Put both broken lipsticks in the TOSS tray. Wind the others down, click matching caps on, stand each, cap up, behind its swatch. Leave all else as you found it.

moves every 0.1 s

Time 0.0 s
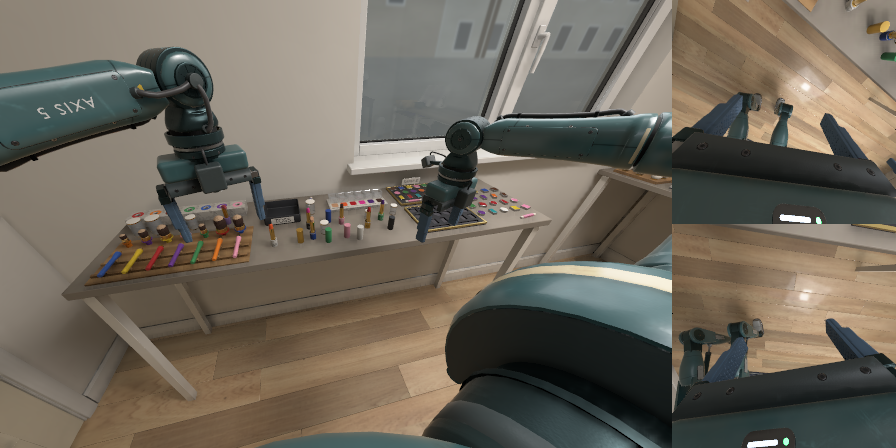C535 R562581359500600499584500554110e610517301 L453558331500600499584501555110e416515267

hold
B503500498
B511499494
B521497488
B532495482
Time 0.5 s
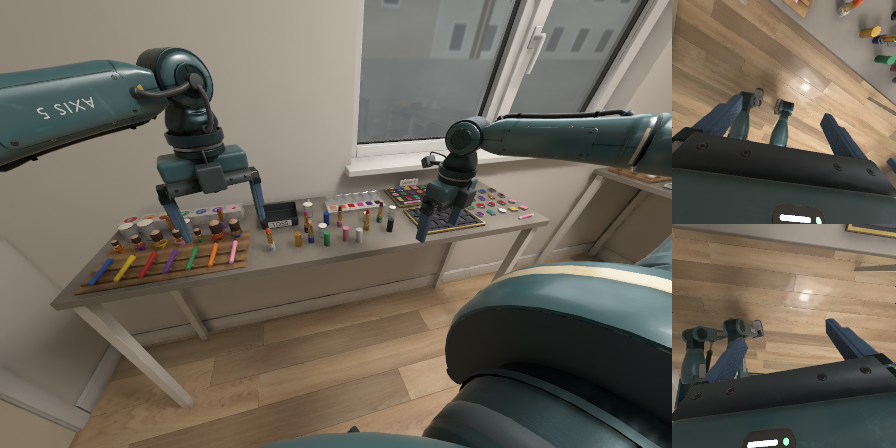C535 R562581359500600500584500554110e610517301 L453558331500600499584501555110e417515265

B542494477
B550493473
B556492469
B561491466
B565491464
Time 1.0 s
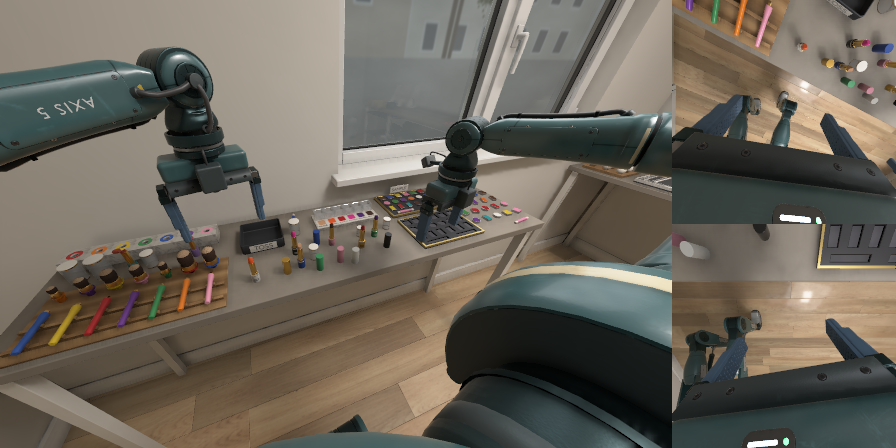C535 R562581359500600499584500554110e610517300 L453558331500600499584501555110e417515263

B566490463
B566490463
B564490464
B560491466
B554492469
